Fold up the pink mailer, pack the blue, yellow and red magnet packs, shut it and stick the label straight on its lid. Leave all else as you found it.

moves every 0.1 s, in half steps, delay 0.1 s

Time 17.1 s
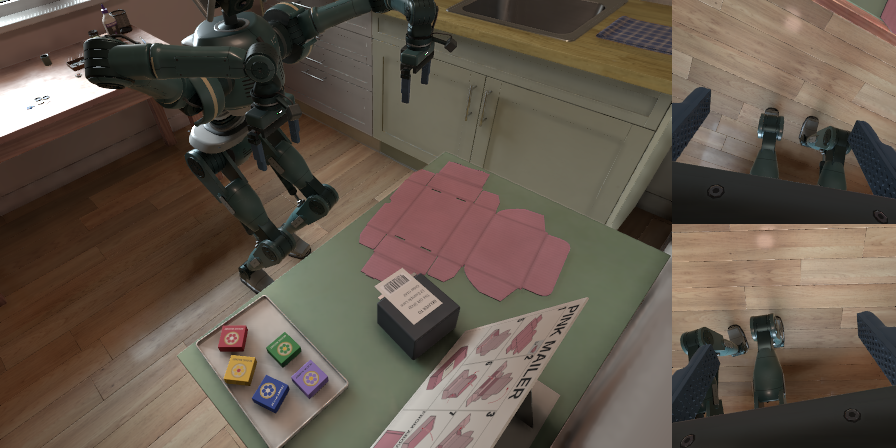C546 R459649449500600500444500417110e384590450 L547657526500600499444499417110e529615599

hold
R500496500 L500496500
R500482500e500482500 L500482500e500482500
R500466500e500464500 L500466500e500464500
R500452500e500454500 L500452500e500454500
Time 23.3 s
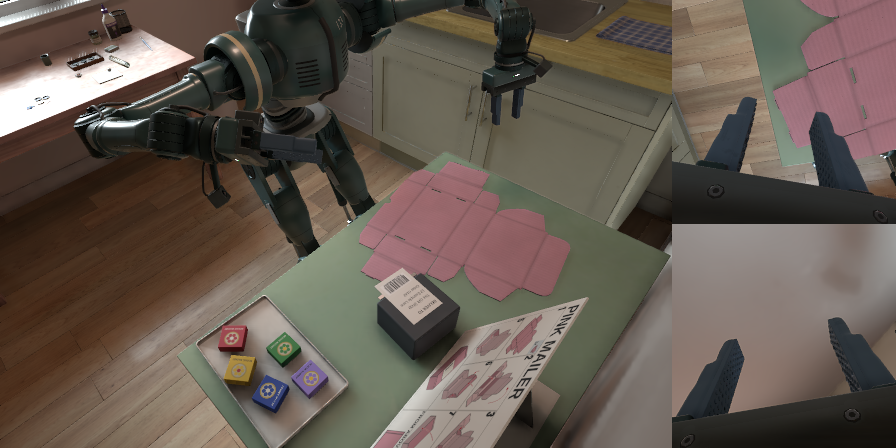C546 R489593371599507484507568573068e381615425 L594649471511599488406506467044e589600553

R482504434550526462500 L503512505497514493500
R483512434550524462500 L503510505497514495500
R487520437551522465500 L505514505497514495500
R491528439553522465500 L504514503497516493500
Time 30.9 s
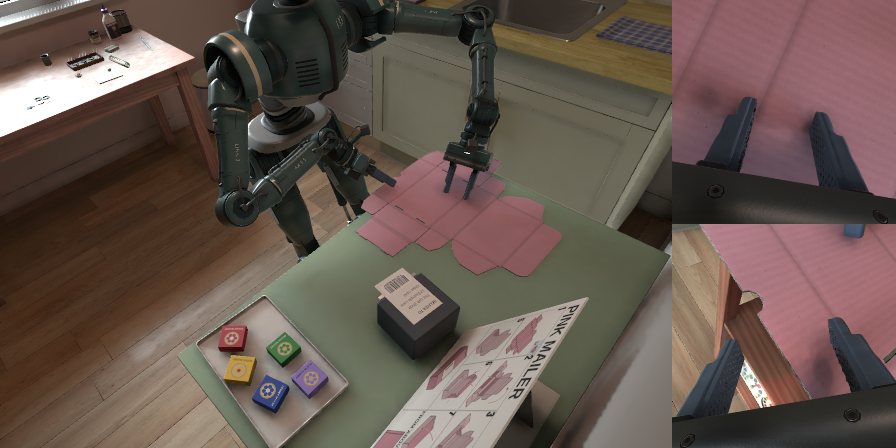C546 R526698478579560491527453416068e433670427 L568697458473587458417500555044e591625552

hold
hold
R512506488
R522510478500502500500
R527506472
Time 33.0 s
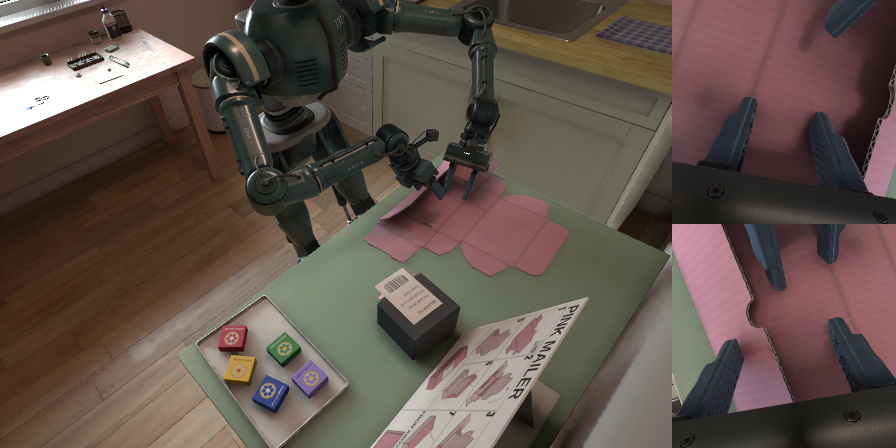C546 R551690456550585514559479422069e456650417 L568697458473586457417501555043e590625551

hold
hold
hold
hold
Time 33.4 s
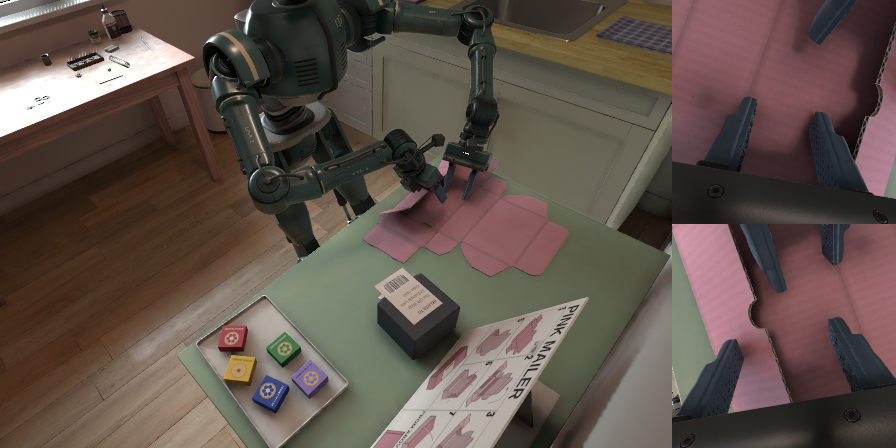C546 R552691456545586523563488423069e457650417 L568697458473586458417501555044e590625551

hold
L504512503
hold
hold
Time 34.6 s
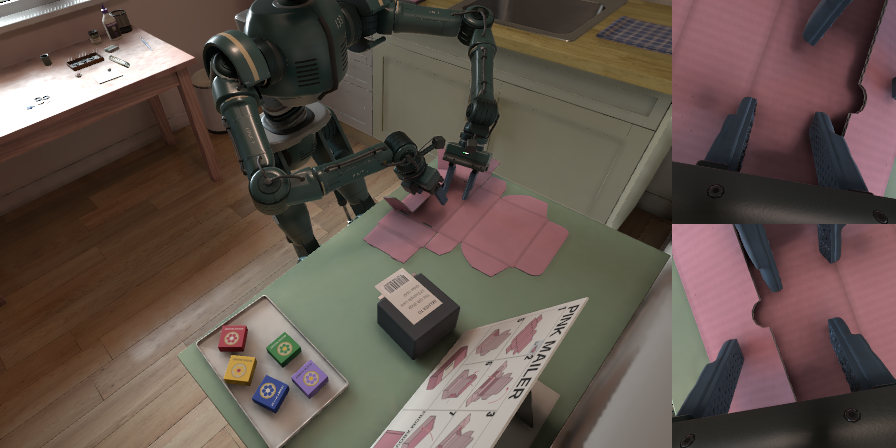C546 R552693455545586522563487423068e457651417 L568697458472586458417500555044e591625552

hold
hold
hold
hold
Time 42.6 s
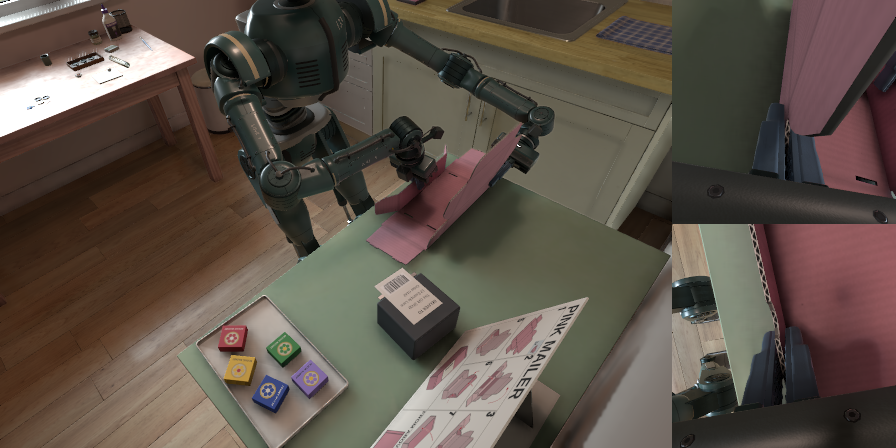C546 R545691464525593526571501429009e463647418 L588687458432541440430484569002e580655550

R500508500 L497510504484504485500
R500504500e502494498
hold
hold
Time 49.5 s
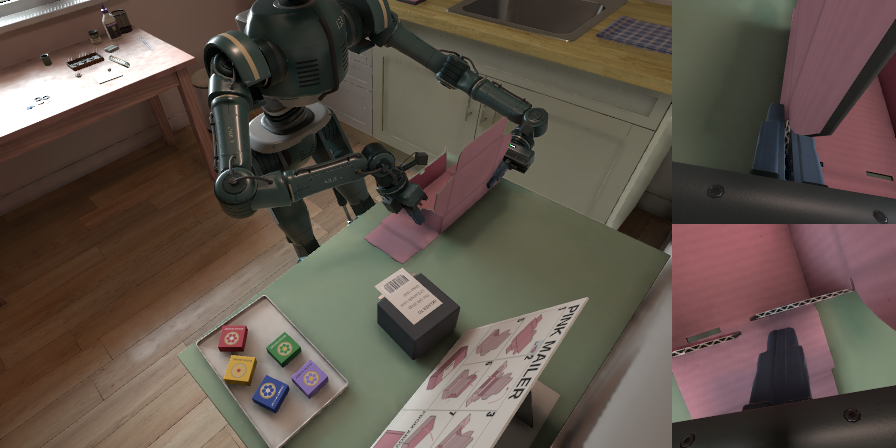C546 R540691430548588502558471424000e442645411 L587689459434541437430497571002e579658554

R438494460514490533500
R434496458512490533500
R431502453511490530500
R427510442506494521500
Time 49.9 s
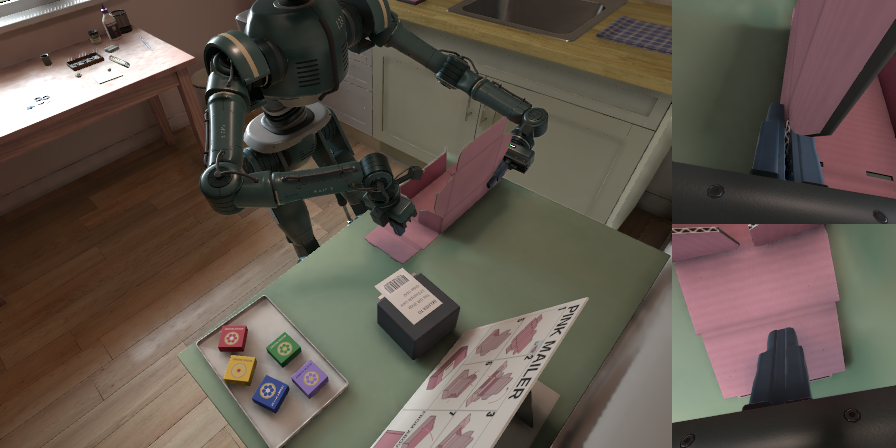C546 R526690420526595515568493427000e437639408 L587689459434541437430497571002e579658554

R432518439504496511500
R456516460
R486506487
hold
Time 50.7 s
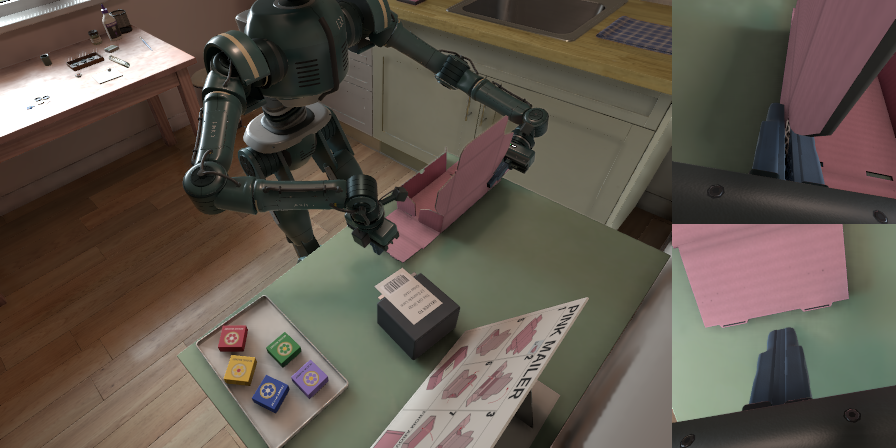C546 R514693411519597518570500428000e430638408 L588688459433539436430497571002e579658554

R507508507513500486500 L502488500488500512500
R516504515517500483500 L500494502
R525498521517502483500e493506503
R529484518516514491500 L500502500500500498500
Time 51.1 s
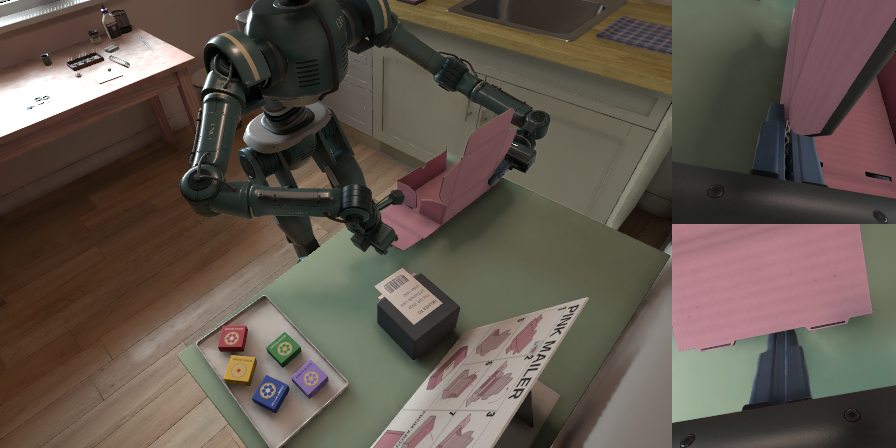C546 R517695413528592527569500428000e427640409 L588686459431530434430497572002e578660553

R526470511514526502500 L498506498503500494500
R526466511515532507500 L496508497505500493500
R524472513513534506500 L494508497505502493500
R522478512513534506500 L494506497505502493500
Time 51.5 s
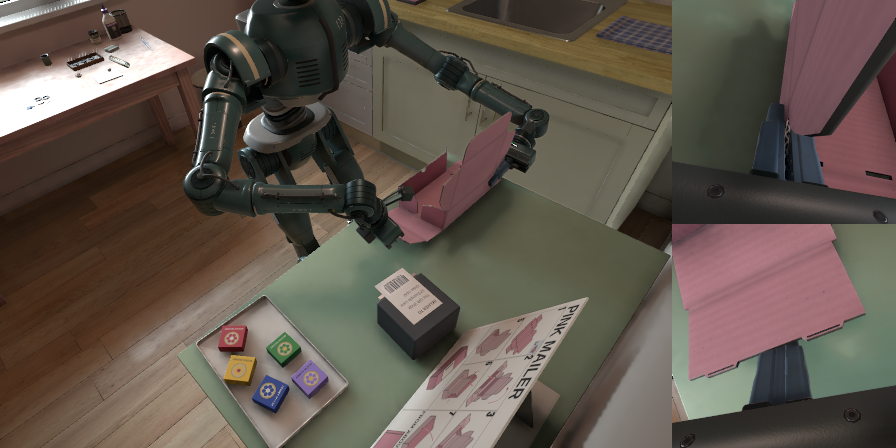C546 R522689416533589531554509417000e429640408 L588688459433536435429497571002e578659554

R522480512513534504500 L494506497505502493500
R520482512511534504500 L494504499
R520482512511534504500
R520484514514532502500
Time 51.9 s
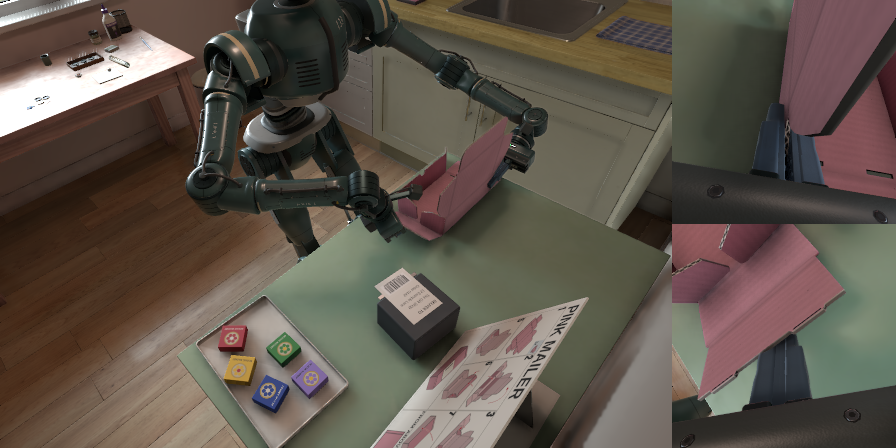C546 R526685418538587531531519407000e431639408 L588689459435541436429497571002e579658554

R520486514514532502500 L498500500
R520488514512534502500
R522488514512534502500
R523492516514532501500e504498499 L494500499500504500500
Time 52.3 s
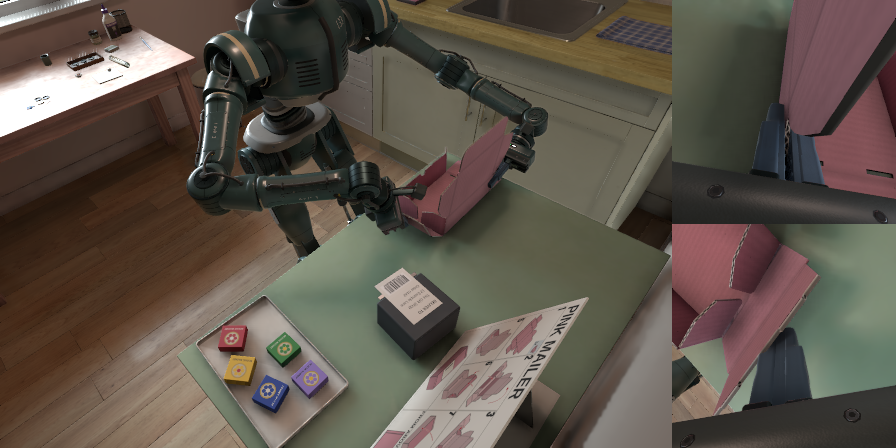C546 R529682420543585530511528405000e431639408 L588689459435541436429497570002e579658554

R524494514516532499500
R523496516516534501500
R521492516516532501500 L498500498
R518492513514532501500
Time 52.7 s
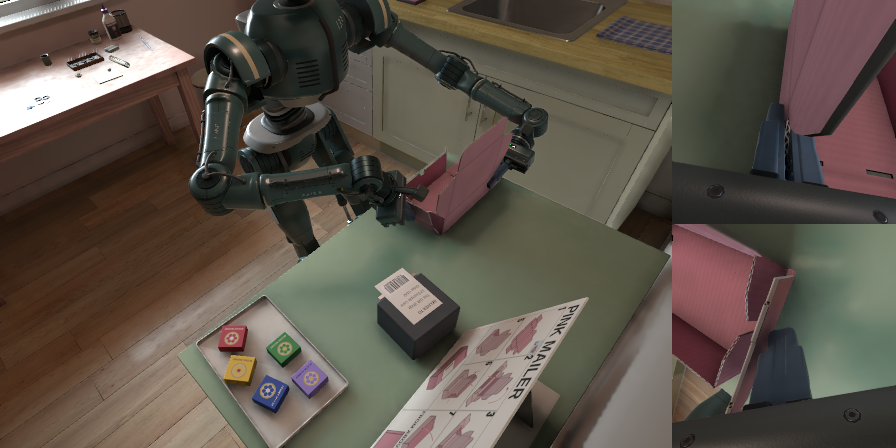C546 R535679424550582528484540410000e432639408 L587689459434541437430497571002e579659554

R516494511514532501500
R518496511514532501500
R518498511514532501516
R517498509514534501500
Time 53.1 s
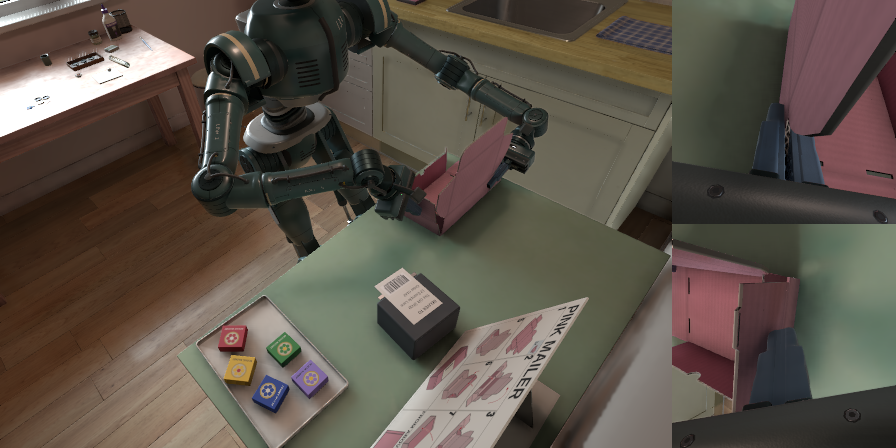C546 R538678427555580524464549421000e433640409 L587689459434541437430497571002e579659553

R517500509514534502540
R520506514504532503533
R523514518493530503539
R525518521485526505500
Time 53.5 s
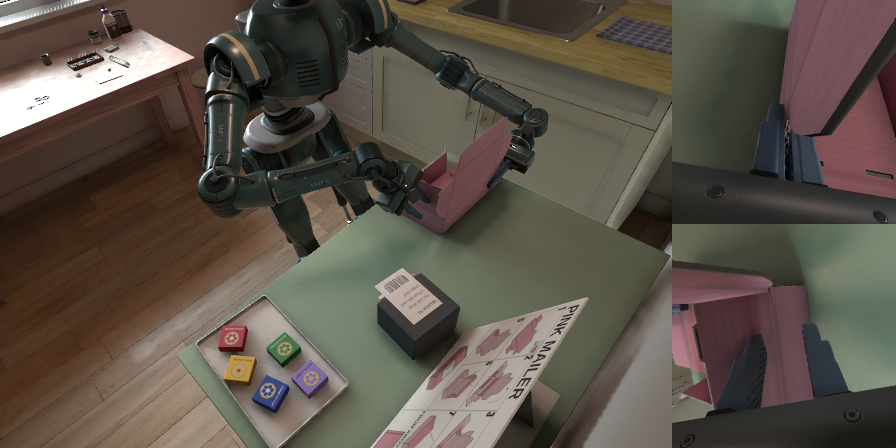C546 R542678429559579517447554434030e435642409 L587689459434541437430497571002e579659553

R527518521479522506500e550502505
R527520521473516505500
R523526516470510507500
R518528511472504511500
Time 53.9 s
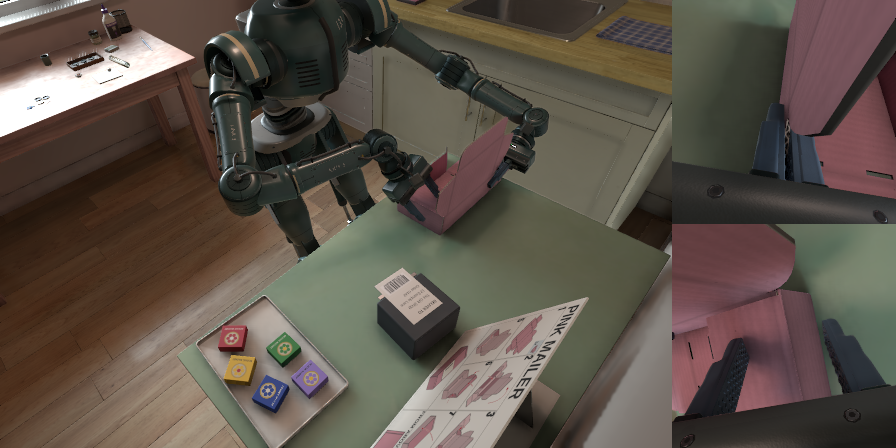C546 R547683434557582493434540437060e445643410 L588689459434541437430497571002e579658553

R511526504473502513500
R504526499476502518500
R501528496478502520493
R499528494482500521500
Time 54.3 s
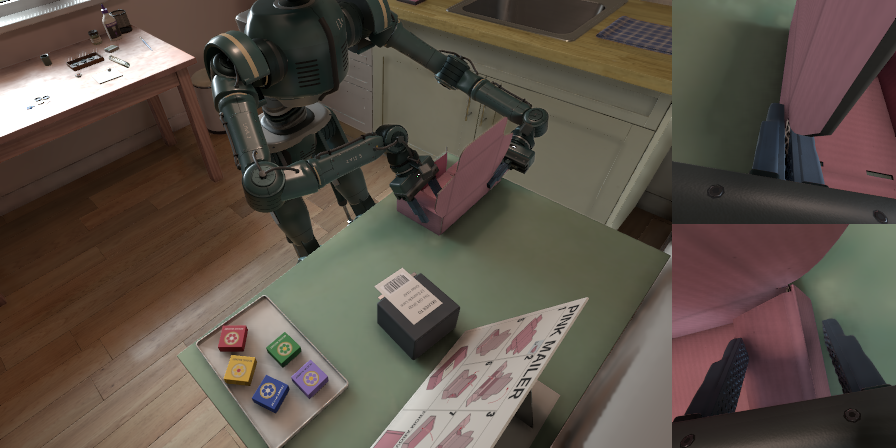C546 R550688435548584476430521432060e455644413 L587689459434541437430497571002e579659553

R497528493482500519481
R497526493485500518500
R495522495487500514484
R491516492492500509500
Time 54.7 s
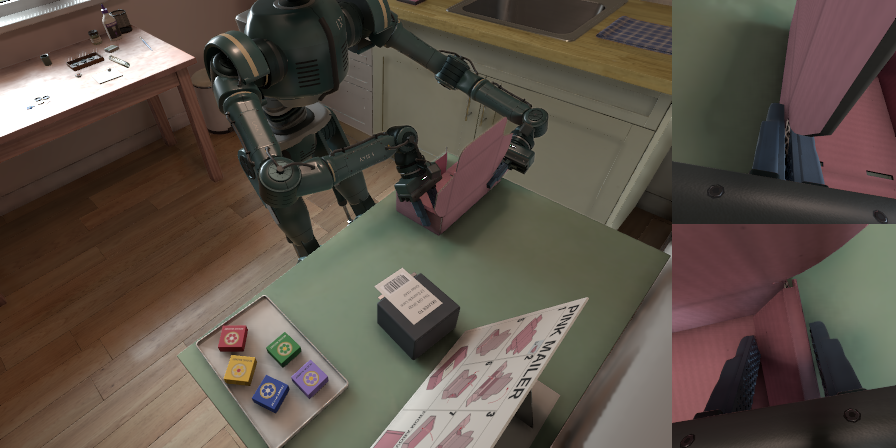C546 R550693434537587466428503431037e463644416 L587689459434541437430497571002e579659553

R490510490497500504490
R490506490500500500480
R491502492e491494494
hold
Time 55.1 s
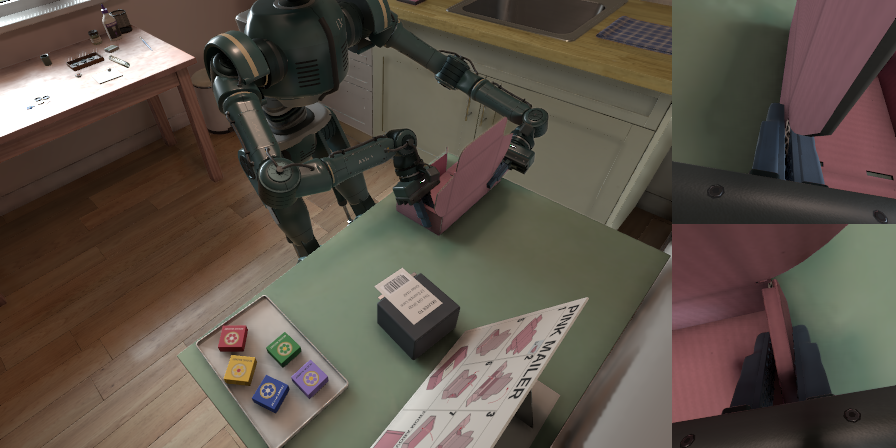C546 R547695432535586464428501431010e462644416 L587689459434541437430497571002e579659553

hold
hold
R498502498500500502495
R498502498500500502495
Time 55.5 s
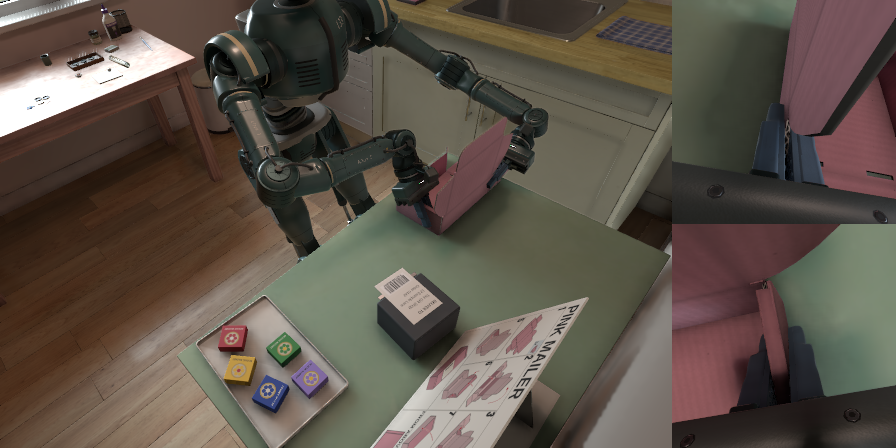C546 R547695432535586464428501431009e462643416 L587689459434541437430497571002e579658553

hold
hold
R501506496487500492508
R503512494477500482500
R503520494475500479500
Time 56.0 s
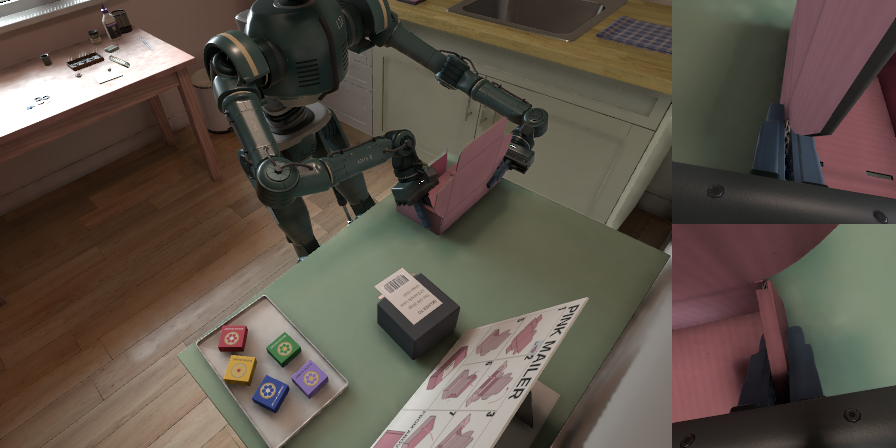C546 R547695432537585462428501431009e462644416 L587689459434541437430497571002e579658553

R501524496482500487500
R498526498489500494508
R498528500
hold
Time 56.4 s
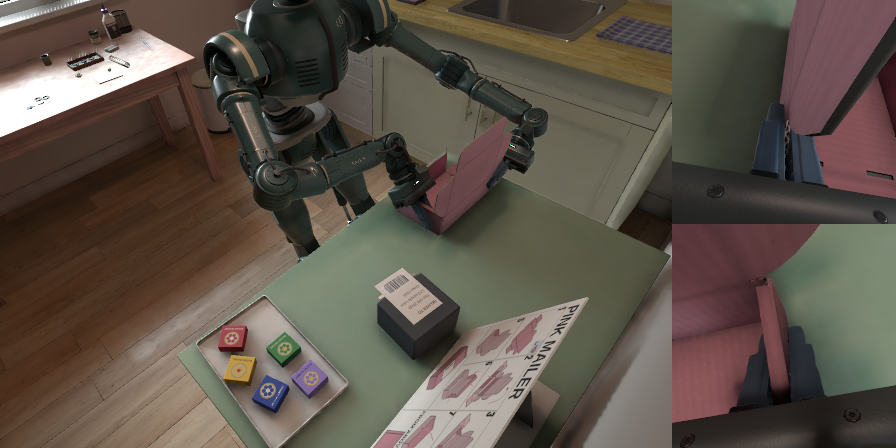C546 R548695431546576454428501431010e460646416 L587689459434541437430497571002e579658553

hold
hold
hold
R498514500494500499490 L500500498500500500522
R498504500 L504500503502500498540
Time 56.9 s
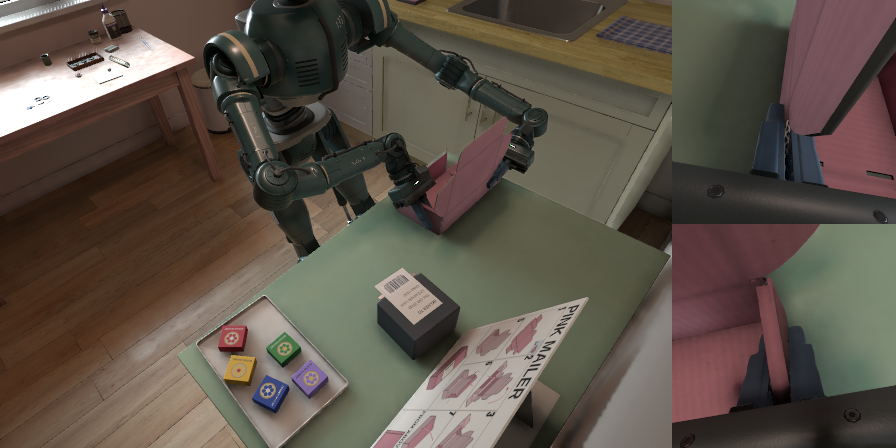C546 R548695431546576454428501431009e460646416 L587689459434541437430497571002e579658553

R498502502 L515502519510500488540
L526504537519500475535
L533504545524500470500e526462535
R500504500 L531504544526500470500
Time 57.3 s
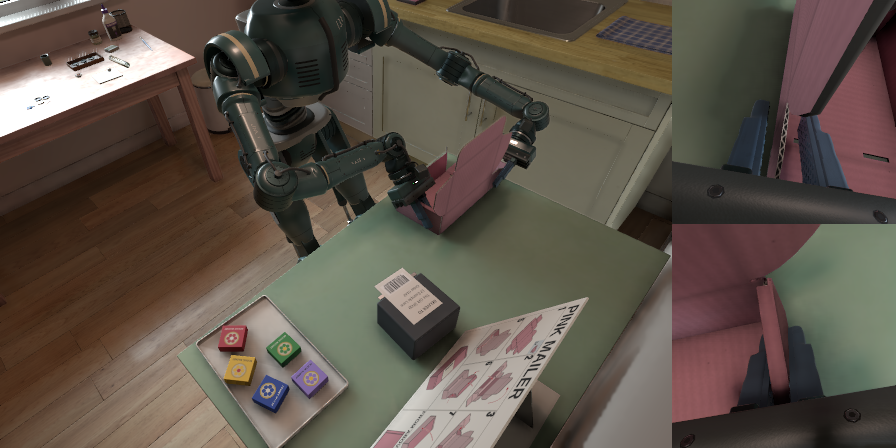C546 R548695431546575453428501431009e460646416 L590689463439551440430498571029e581656557

L520504544523498472500
L504504543520494469500
L481504539514490466500
L457504533506486467500
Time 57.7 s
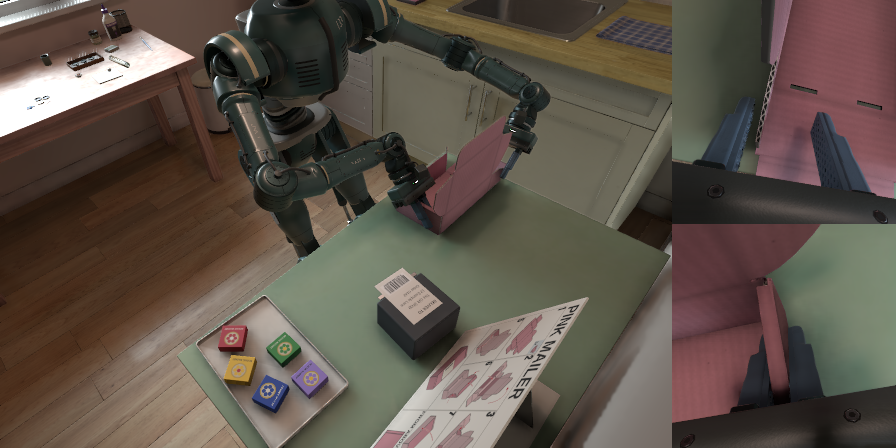C546 R548695431546575453428501431009e460646416 L594690472454573450428502569046e585649567

L447504523502484468500
L443504512500486467500
L445502492502490466500
L448500472506492465494
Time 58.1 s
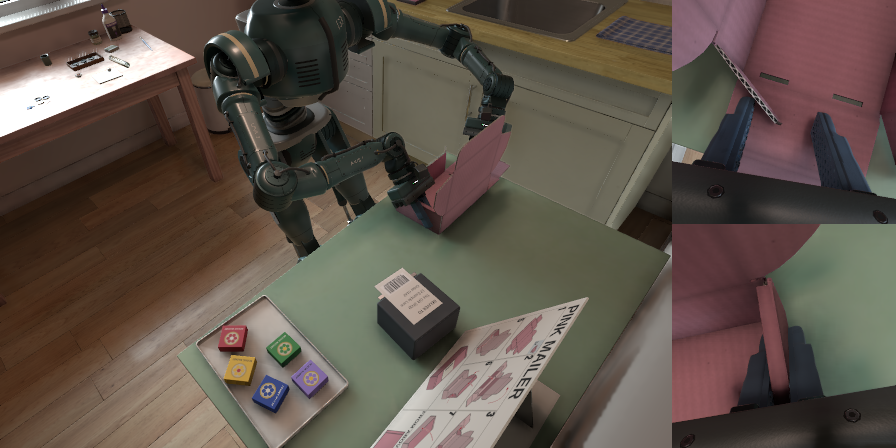C546 R548695431547575453428501430009e460646416 L584691478481584449423519561046e584646580

L461500448508492465500
L475500437506492465500
L491498435504494468500
L504498446500496476500
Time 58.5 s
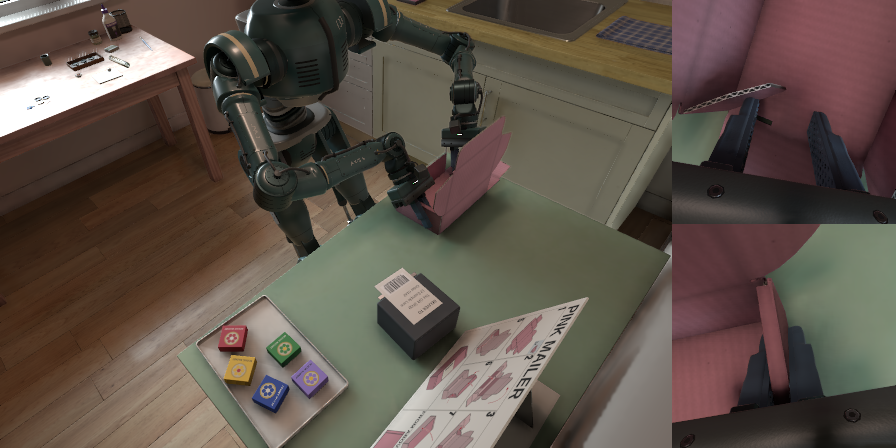C546 R548695431546575453428501431009e460646416 L576691468507588453427536557040e584649568

L508500469500498488500
L503498494
L492490523496502513500
L483478548493504527516
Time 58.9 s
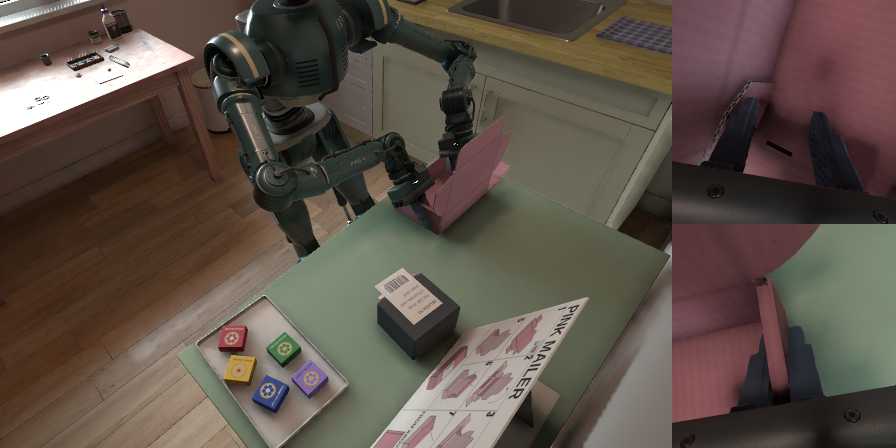C546 R548695431546575453428501431009e460646416 L576691461518587454430544556040e584651559

L485458562501506529500
L486446567510508524500
L477454571519508520500
L462474576523508516500
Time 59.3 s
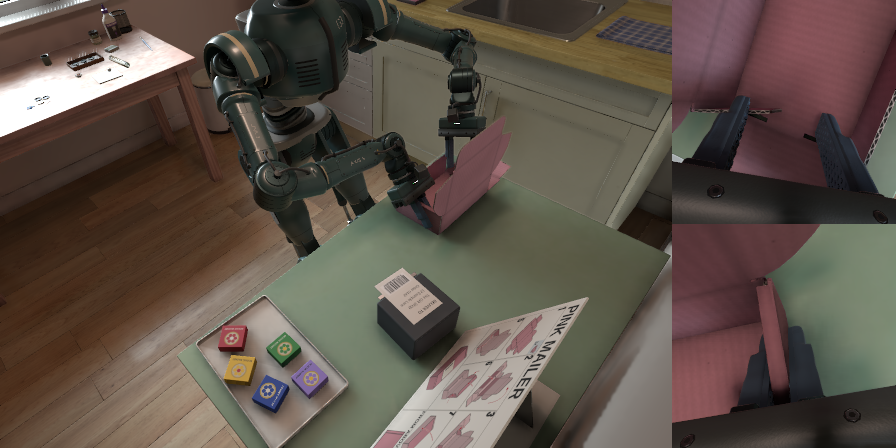C546 R548695431546575453428501431009e460646416 L573683473499589454425530559056e586646572

L449492578524510514500
L443500579524510513500
L441506579524508513500e499484526
L443514577524508513500
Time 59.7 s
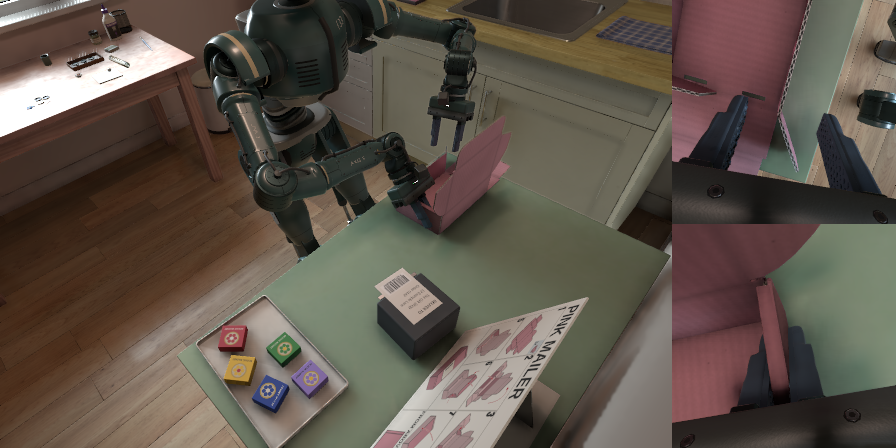C546 R548695431546575453428501431009e460646416 L563679490487594469427512568056e586641578

L465548559515506509500
L491580539
L515572527
L535544523
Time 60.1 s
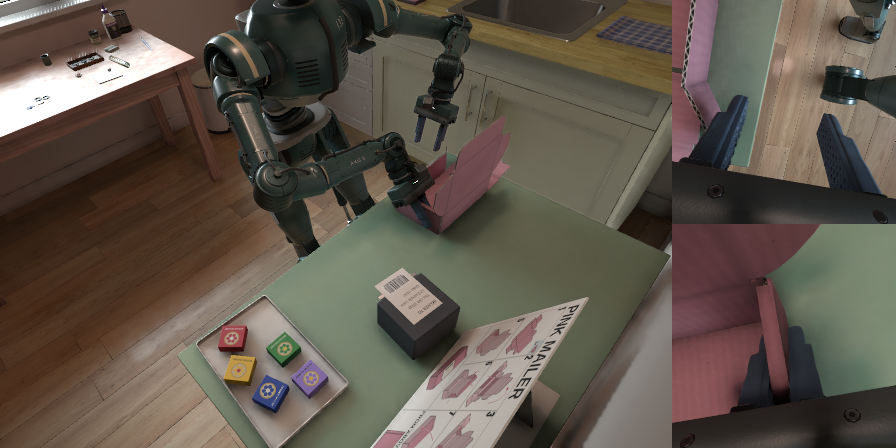C546 R548695431546575453428501431009e460646416 L555687501481596480429500571056e584641586

L549520511
L554506495
L553500475
L548500460
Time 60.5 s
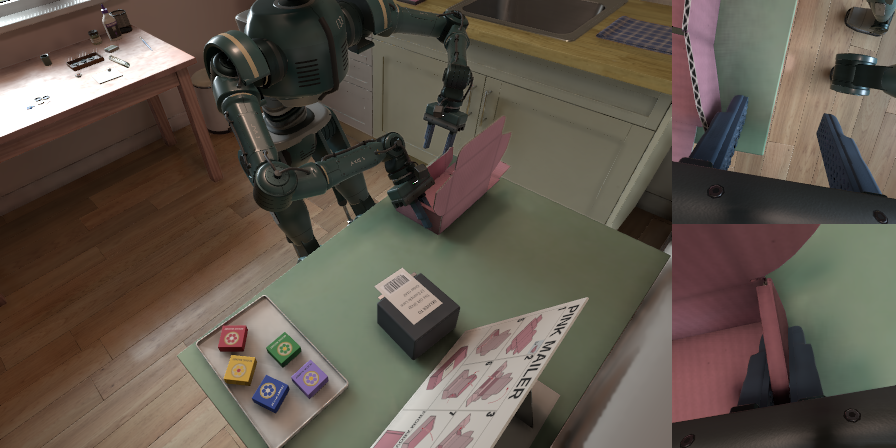C546 R548695431546575453428501431009e460646416 L564695505480596480430500571056e583640590

L540500446
L528500436
R500502498 L504498432
L483494434500500498490
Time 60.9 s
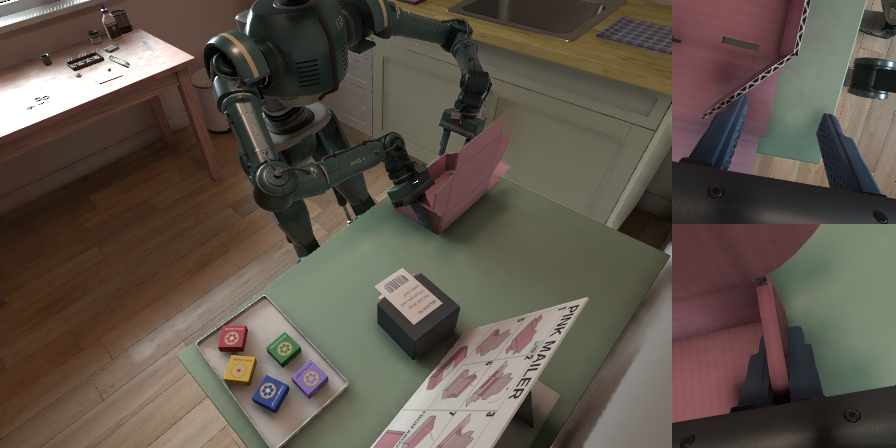C546 R548695431546575453428501431009e460646416 L573695494480596480430500571056e585644580

L467490445
L455488457500500500460
L454492473500500500460
L462496487500500500463e500500480
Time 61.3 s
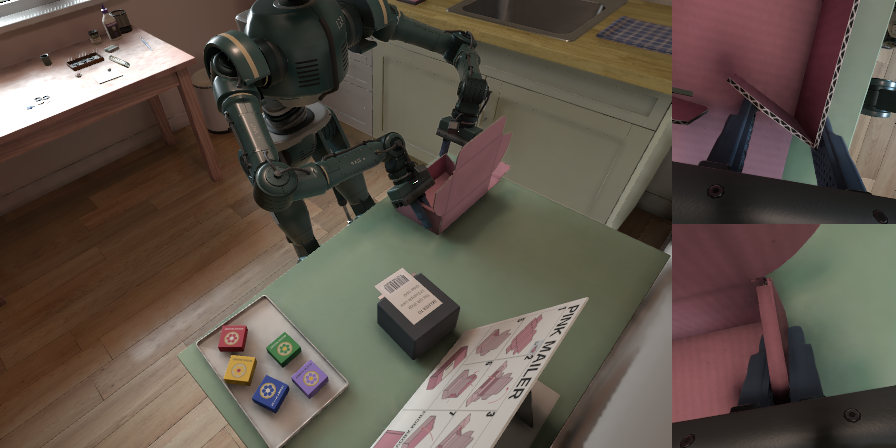C546 R548695431546575453428501431009e460646416 L568693483481596481430500571042e585647567

L479498494
hold
hold
L498500500500500502522
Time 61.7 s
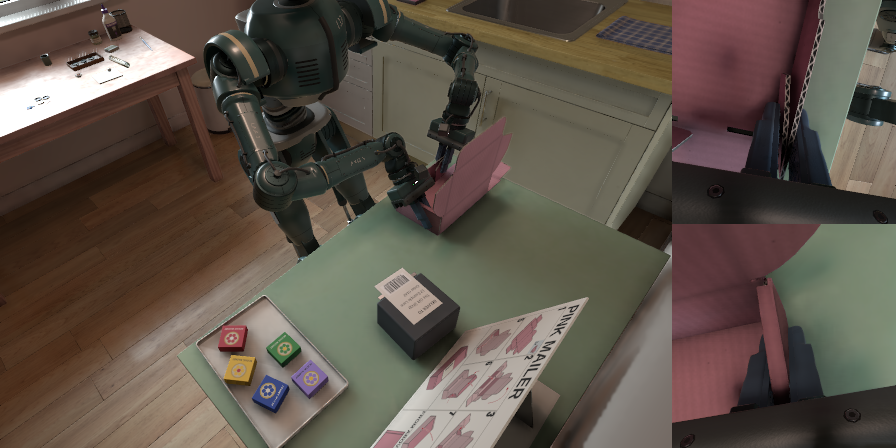C546 R548695431545576453428501431009e460646416 L562693480481596481429500571008e585647564

L500500498
L506500499
L518498503
L528496513
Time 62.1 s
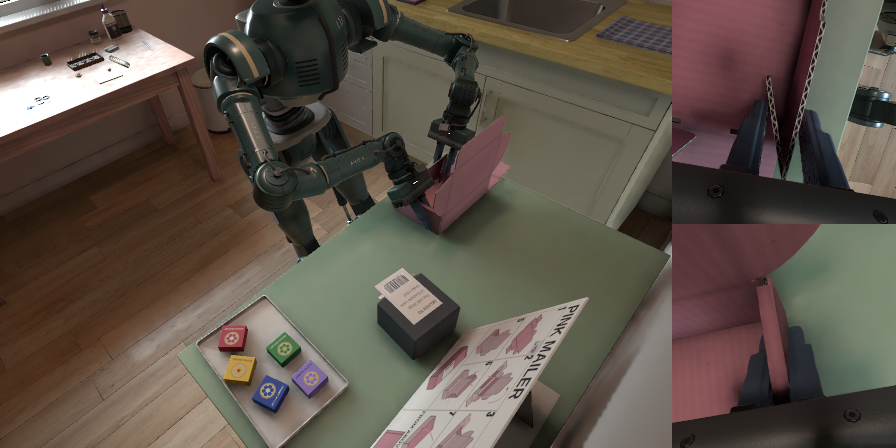C546 R548695431546575453428501431009e460646416 L562692480481596480429500571030e585647564

L545490534
L558486549502500500470
L572484541
L581488527502500498500
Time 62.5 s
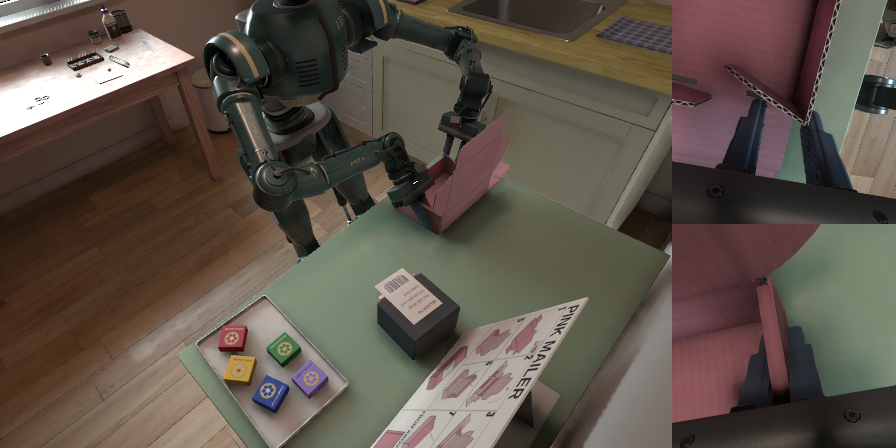C546 R548695431546575453428501431009e460646416 L571690486480596481429500571024e586644572

L587494516
L585502511
L582506517500500498500
L581510527
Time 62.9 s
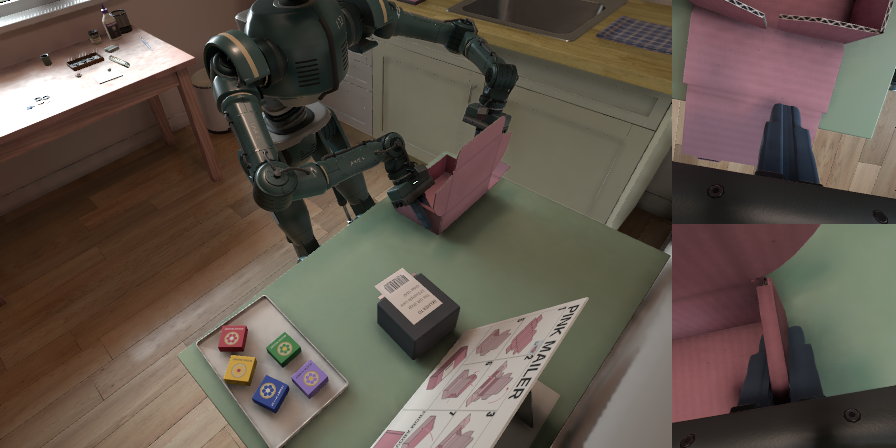C546 R548695431546575453428501431009e460646416 L587689491481596481429500571000e587641575

L574514540
L562518548
L535514533
L512506512
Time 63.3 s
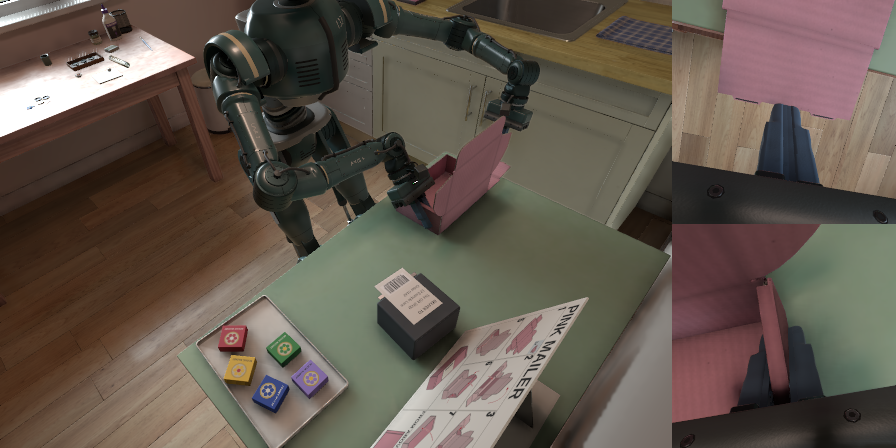C546 R548695431546575453428501431009e460646416 L604691499481596481429500571000e586640579

hold
hold
R502502500501500494500 L500506498502502500500
R502500500506500489500e485500493 L500510498500502500500
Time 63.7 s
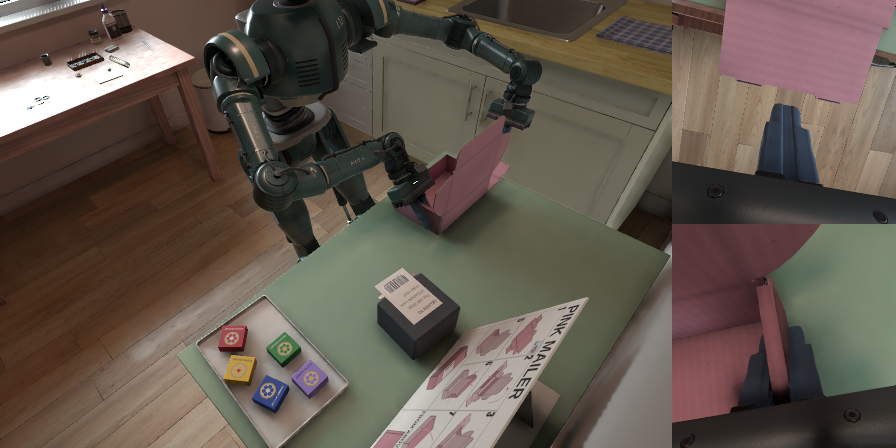C546 R548695431546575453428501431009e460646416 L606692501482597481429500571000e586640580

R502498500508500487500 L499512496493502507500
R502496500508500487500 L493508493487500514500
R502496500506500491500 L484504485485500518500
R502498500 L478498478482498519500
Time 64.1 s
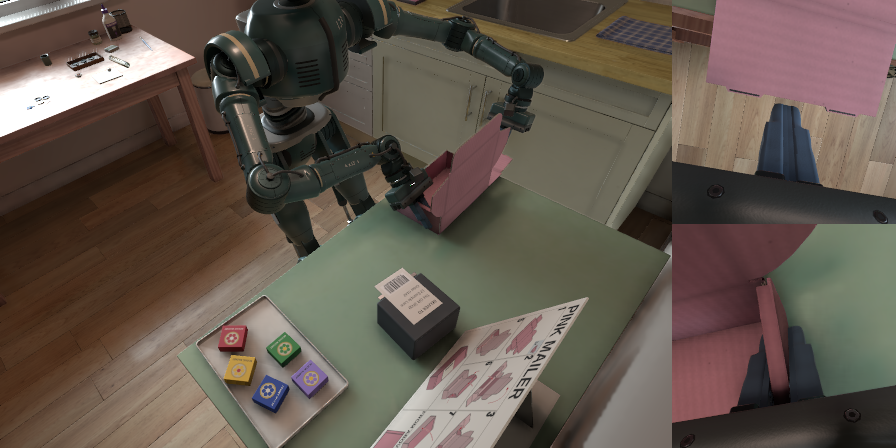C546 R548694431552574458428511431009e456646415 L605694499475594476430500572000e586641580

R502500500498500502500 L480482474491486517500e501500496
R502502502495500505500 L487470473503474515500e506490487
R502502502493500507500 L489468472508468514500
R502504502493498507500 L488474476508466514500
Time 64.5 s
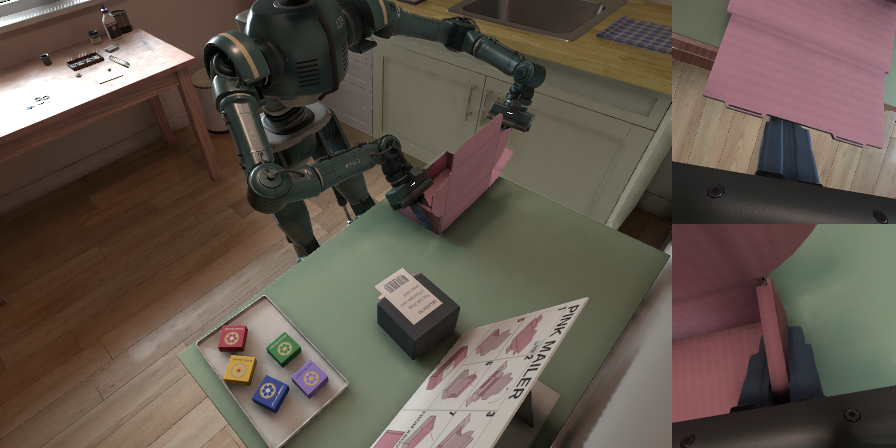C546 R548694430550574456428508431009e457646415 L602690494468589469422494562000e586641579

R502504502491498506500 L487478479506466511500
R502504502491496506500 L487480479506468511500
L489482482506468513500
L487484481504466513500
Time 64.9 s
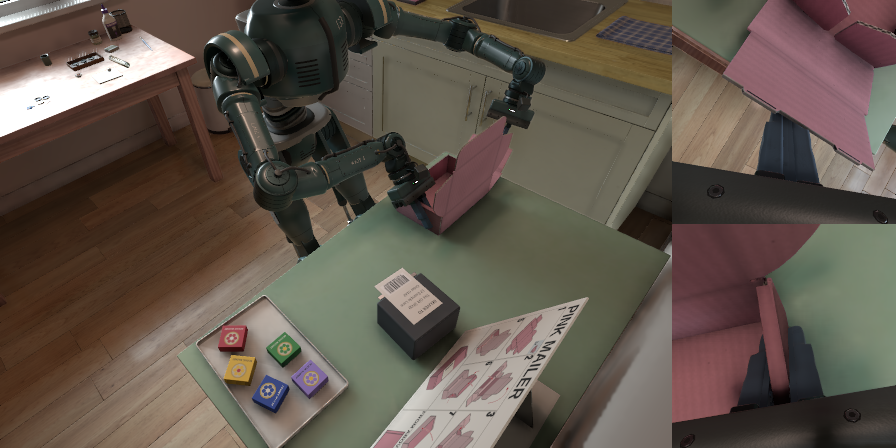C546 R548695431546575452427501431009e460646416 L599685490468588465410483540000e586641578

L487486481504466513500
L487486481504468513500
L485486479502468513500
L485488479502466513500
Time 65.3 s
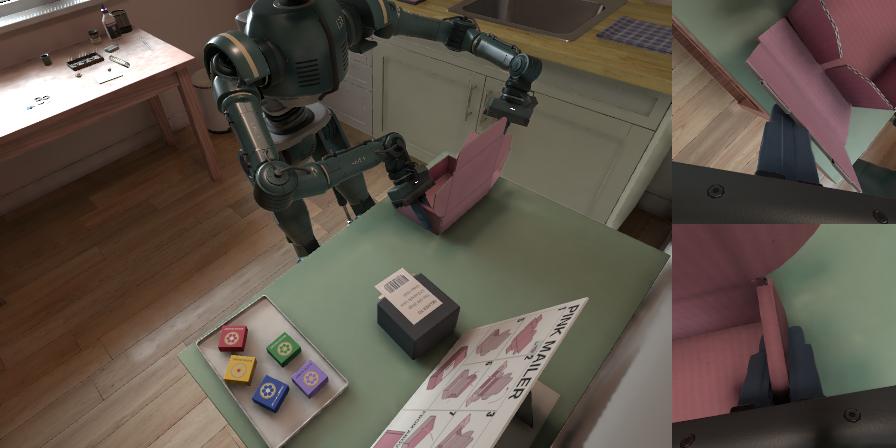C546 R548695430545576452427501432009e460646416 L596682486468586459405473517000e586641578

L484490479501466514500
L484494477501468514500
L484496477501468514500
L484498479501468516500
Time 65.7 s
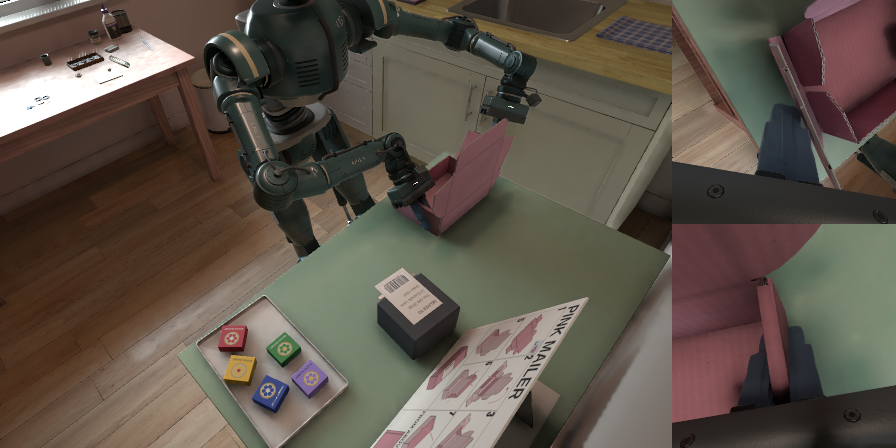C546 R548695430545576452427501432009e460646416 L593679482470583453407463493000e586641579

L485496481501468516500
L489494482501466514500
R500504502496498499500 L489496482501468514500e501494504
L491496484501468514516e501494506
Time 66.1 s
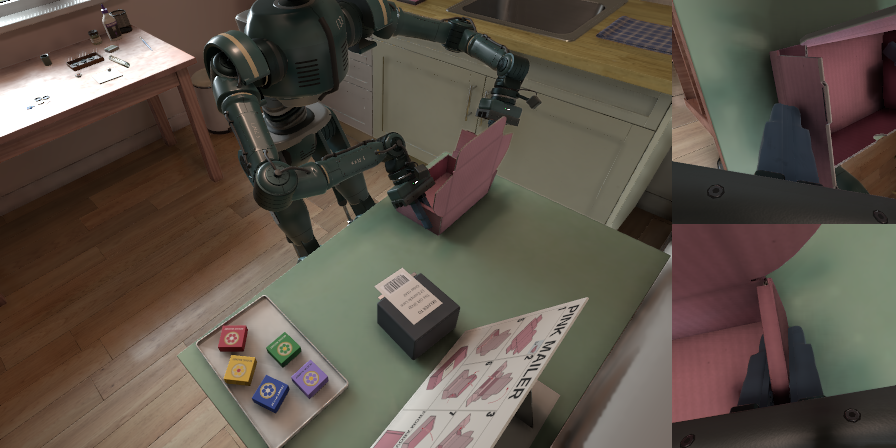C546 R548695431546575452427501431009e460646416 L590678478473580447417453471000e586642579

L491498484501468514500
L489500484502466513540
L485506481501468504535
L482512478503470492540
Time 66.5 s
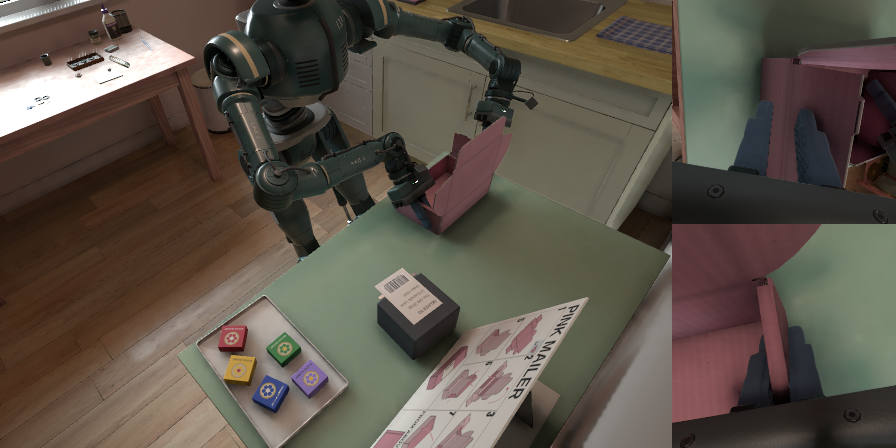C546 R548695431546575452427501431009e460646416 L588678474479579442431446451024e586641580

L478518476505474485532
L476518473504478478500
R502504502 L477522471505486474500
L480526476505492472500
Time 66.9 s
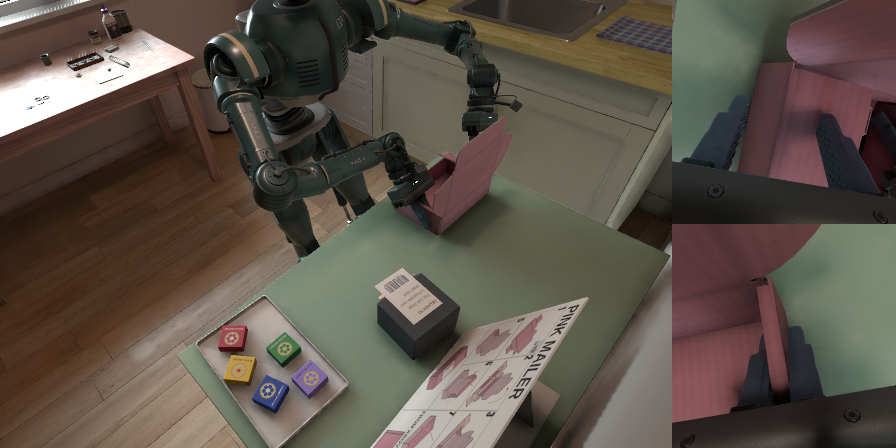C546 R548695430545575453427501431009e460646416 L584681469500582443435456438059e586643577

L487528481509494471500
L494526489513496472500
L501524494516498477500
L502526498518500479493
